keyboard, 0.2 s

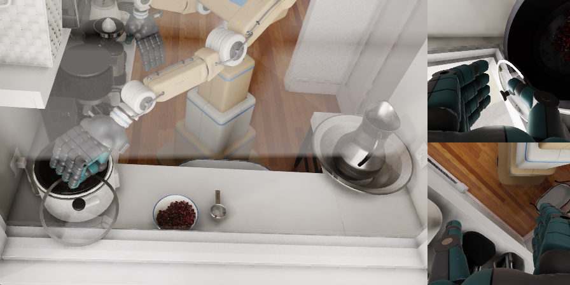R -182 1123 1434, 0 100 0, 69 0 -72, 156, tips 0 -96 181, 43 93 184, 14 93 184, -14 93 184, -43 93 184. L -267 926 640, -59 53 -61, 37 85 38, 38, tips 0 33 180, 43 -31 183, 14 -31 183, -14 -31 183, -43 -31 183. Camera 1166, 9 76 64, 99 -12 0

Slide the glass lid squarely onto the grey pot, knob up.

L> a2 r1 w5 z7 thumb 0 1 1
